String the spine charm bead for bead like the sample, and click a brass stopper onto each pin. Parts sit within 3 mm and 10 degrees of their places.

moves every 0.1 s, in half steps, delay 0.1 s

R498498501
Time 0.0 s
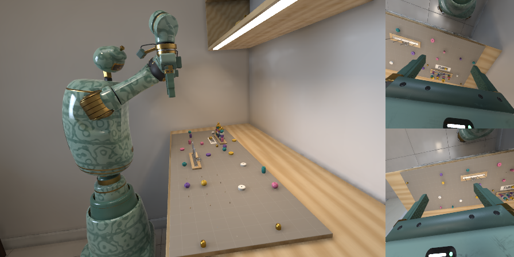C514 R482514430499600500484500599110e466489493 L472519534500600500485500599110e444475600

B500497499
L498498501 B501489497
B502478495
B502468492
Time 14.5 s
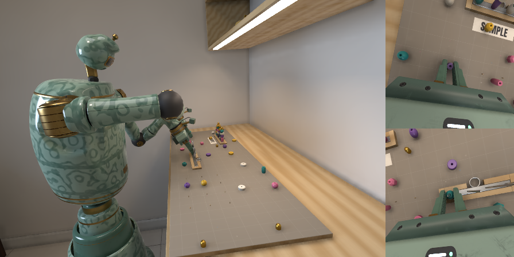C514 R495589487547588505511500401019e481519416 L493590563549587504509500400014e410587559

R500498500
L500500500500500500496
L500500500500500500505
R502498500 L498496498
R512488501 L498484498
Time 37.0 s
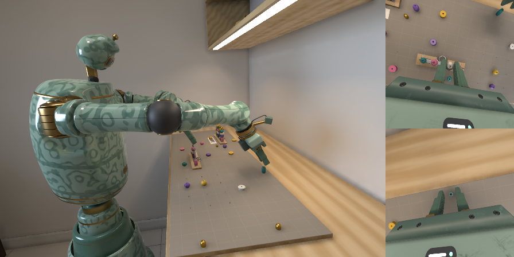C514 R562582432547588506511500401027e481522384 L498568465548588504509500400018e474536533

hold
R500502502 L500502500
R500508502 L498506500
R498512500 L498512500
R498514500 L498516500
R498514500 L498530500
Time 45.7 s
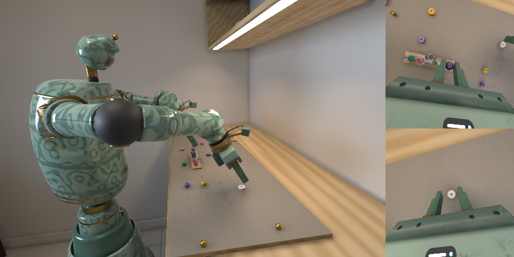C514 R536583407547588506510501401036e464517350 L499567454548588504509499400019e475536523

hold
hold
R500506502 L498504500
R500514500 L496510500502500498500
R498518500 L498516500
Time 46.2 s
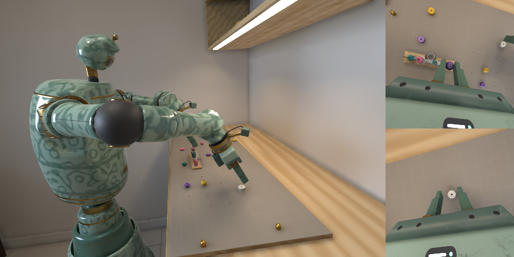C514 R536584407547588506510501401036e464517350 L499568454548588504509500400019e475536523

R498518500 L498522500
R498520500 L498548500
R500520500 L500570502e478568502
R500520500 L500560502
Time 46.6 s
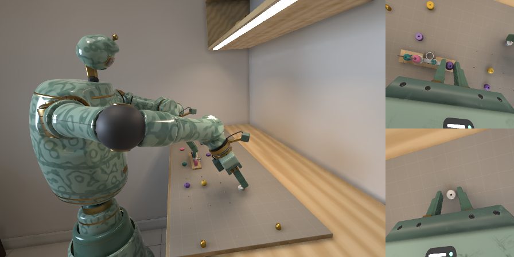C514 R536588407547588506510501401036e464519350 L499576454548588505509500400019e474541523

R498520500 L498530500
R498514500 L498510500
hold
hold
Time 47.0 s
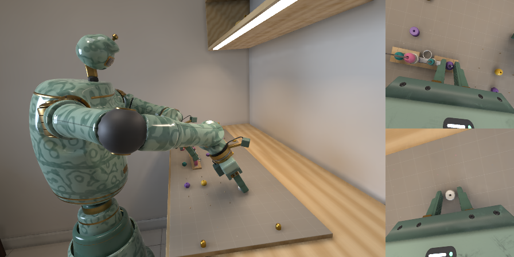C514 R536592407547588506510501401036e465521351 L499583454548587504509500400019e471549523

R498498502500498498482 L500498500500500500510
L498498500500500500507
R498500500500500500500 L498498500
hold
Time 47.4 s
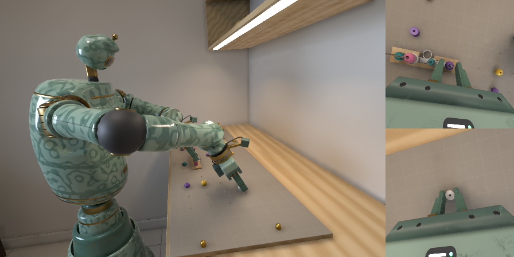C514 R536592407548588506511501401022e465521350 L499582454548588504509500400026e471549523

R500496500 L498496502
R500486500500500500495 L482482500
R498472502 L468466503
R489466513 L467444523500502504500
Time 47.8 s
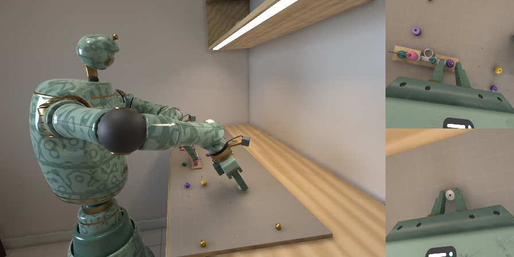C514 R536590407548588506511501401022e465521350 L497580454548588504509500400026e472548523

R479466526 L479432548499502508500
R471468541e509474511 L505436569499502508500e505454565
R465468549 L530448580499502510500e494480574
R460472550 L549462586501502512500e486498573
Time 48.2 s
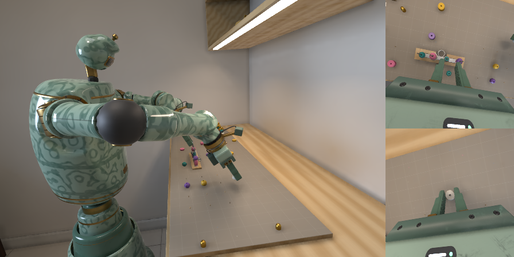C514 R531583413548588506511501401022e465517351 L495568465545589503507500400026e475536532

R460474550 L557472585501502510510
R460476552 L559480583501502508500
R460476552 L564484581499502508500
R460476552 L566490579499502510500
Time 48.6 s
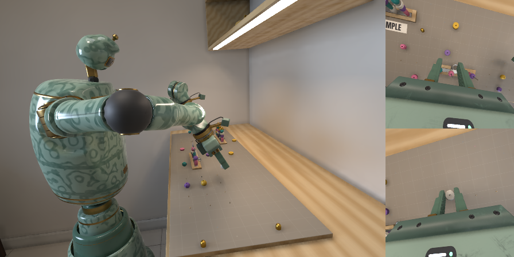C514 R523578424548588506511501401022e468513355 L507562483538593502505500400036e471537546

R460478552 L568494580501502508500
R460480552 L568498578501502508500e489520513
R460478554 L570500578501502508500e492520503
R460480554 L570506576499502508500
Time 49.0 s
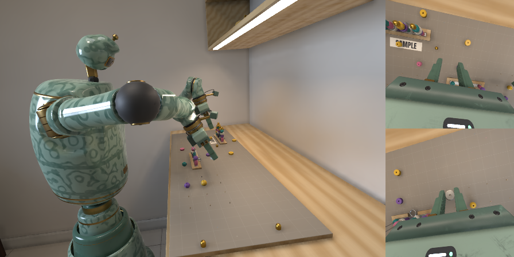C514 R515573434548588506511501401022e471509361 L522561499531595501503500400036e468541552

R460482552 L573510572499502506500
R458482554500500502500 L573516570501502508500
R458482554 L573522568501502508500
R458486554 L572532564501502506500
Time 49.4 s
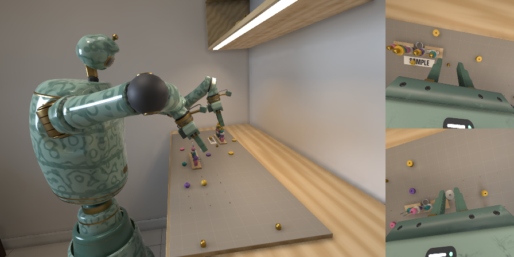C514 R506569446547588506511501401022e475506370 L537564515524597500501500400036e468543549

R460490552500500500500 L570542560501502506500
R470496539 L561558549501502506500
R482502522 L552570538501502506500
R491504509 L532562522502502504500
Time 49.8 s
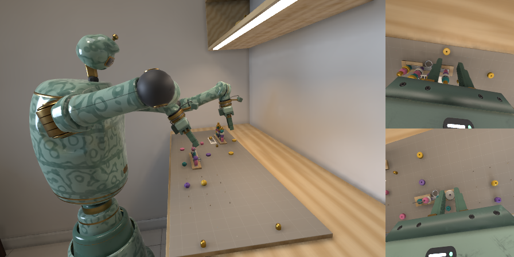C514 R499568455547588505510500401022e478504381 L551575526517599499500499400036e472539541

L515540508
L504518500
hold
hold
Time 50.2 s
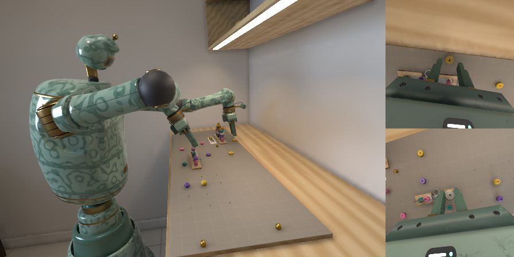C514 R498568456547588505511500401022e479504382 L554583528516599499499500400036e474536536

L500498500500500500500
hold
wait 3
L500498498
hold
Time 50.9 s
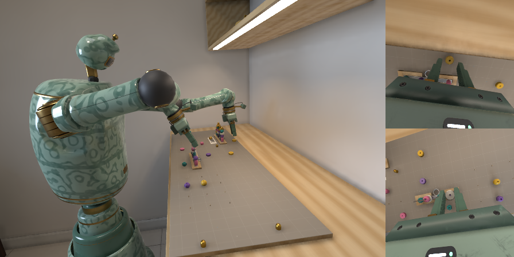C514 R499568456547588505511500401022e478504382 L554582528516599500499500400036e474536536

hold
hold
R498504500 L498506500
R498510500 L498516500
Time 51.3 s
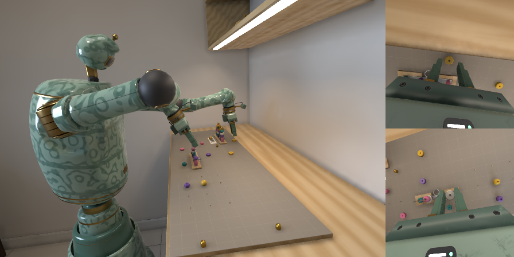C514 R499568456547588505511500401022e478504382 L555582528516599500499500400036e474536535

R500516500 L500520500
R500520500 L500518500
R498530500 L500518500
R498538500 L498520500
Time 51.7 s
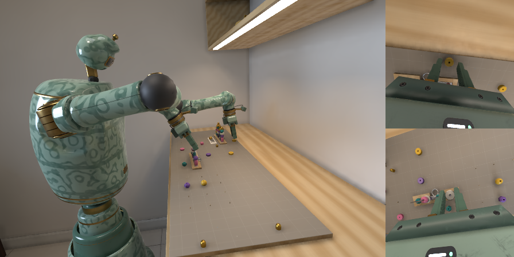C514 R499572456547588505510500401022e479506382 L555587528516599499499500400036e474537535

R498534500 L498522498
R500522500 L498522498
L500514500
R498502500
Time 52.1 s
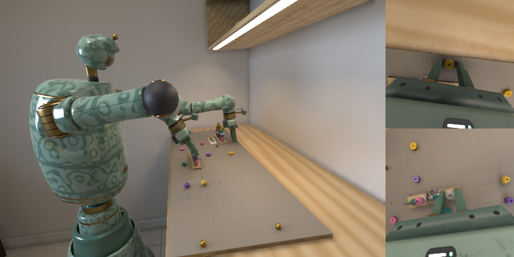C514 R499579456547588505511501401022e480510383 L555591528516599499499500400036e474539534

hold
R500500500500500500510 L498498500500500500482
R500498500500500500508
hold
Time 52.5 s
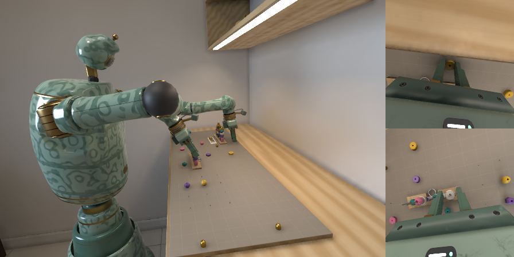C514 R499579456547588505511501401032e480511383 L555592528516599500499500400023e474539534

hold
L500496500500500500494
R500486498 L500484500
R502472498 L498468498
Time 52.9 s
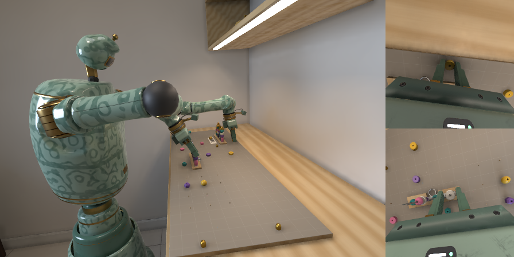C514 R499579456547588505511501401030e480511383 L555591528515599499499500400023e474539534

R509462493500498502500 L496446498
R515460488500498504500e490470483 L490426495
R524468484497494510500e490478477 L481410488500498500500
R526480483497492514506e492490479 L468404478500496500500
